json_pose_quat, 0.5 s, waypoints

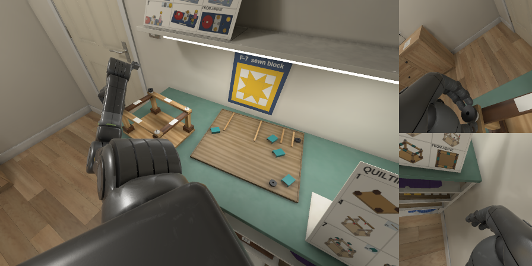R 277 -376 204, -25 4 -97, 95 -16 -26, 96, tips 15 -12 123, 21 106 124, 4 106 125, -13 107 122, -28 104 102. L -17 782 171, 0 1 -100, 63 -78 -1, 24, tips 15 -27 125, 24 -66 125, 6 -66 125, -10 -40 66, -21 -39 60. Base. Head 62 46. Camera 27 72 619, 33 61 -72, 88 -47 0
{"right": {"position": [0.277, -0.376, 0.204], "rotation": [0.099, -0.758, -0.640, 0.083], "gripper": 0.096, "thumb": [0.015, -0.012, 0.123], "index": [0.021, 0.106, 0.124], "middle": [0.004, 0.106, 0.125], "ring": [-0.013, 0.107, 0.122], "little": [-0.028, 0.104, 0.102]}, "left": {"position": [-0.017, 0.782, 0.171], "rotation": [0.004, -0.942, -0.334, -0.002], "gripper": 0.024, "thumb": [0.015, -0.027, 0.125], "index": [0.024, -0.066, 0.125], "middle": [0.006, -0.066, 0.125], "ring": [-0.010, -0.040, 0.066], "little": [-0.021, -0.039, 0.060]}, "base": [0.000, 0.000, 0.000], "head": [1.082, 0.800]}

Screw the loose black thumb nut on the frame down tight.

{"left": {"position": [-0.018, 0.782, 0.170], "rotation": [0.001, -0.996, 0.087, -0.001], "gripper": 0.006, "thumb": [0.016, -0.043, 0.120], "index": [0.023, -0.058, 0.123], "middle": [0.006, -0.059, 0.123], "ring": [-0.010, -0.040, 0.063], "little": [-0.021, -0.039, 0.057]}}
